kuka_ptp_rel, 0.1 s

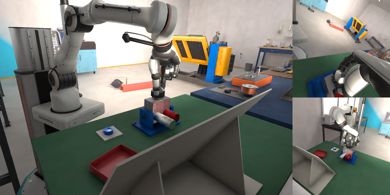R joints 7 30 66 -8 123 -156, 622 43 163, 1 1 -100, -30 96 0, 47, tips 21 32 176, 33 100 178, 8 100 178, -15 61 79, -31 59 73. Torso joints 394. Camera 927 -580 381, -47 81 -34, 86 51 3

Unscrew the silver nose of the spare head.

PTP_REL {A1 -0.02, A2 0.04, A3 -0.05, A4 -0.04, A5 0.18, A6 -0.44}
GRIP(32.0)
